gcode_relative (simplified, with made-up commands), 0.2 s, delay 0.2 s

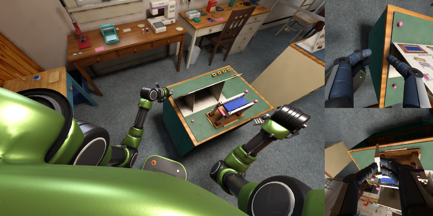R 504 -455 274, 34 -15 -93, -48 82 -30, 2, tips 0 -10 145, 12 8 146, -12 9 146. L 556 143 141, 37 -3 -93, 61 -75 26, 34, tips 0 26 146, 12 -25 146, -12 -25 146. Base. Camera 97 20 835, 47 15 -87, 30 -96 0

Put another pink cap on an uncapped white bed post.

T1 G91 G1 X0.0 Y0.0 Z0.0 A0.0 B0.0 C0.0 S0.2
T2 G91 G1 X0.0 Y0.0 Z0.0 A0.0 B0.0 C0.0 S33.5
M100 (base) 0.6 2.4 -0.2
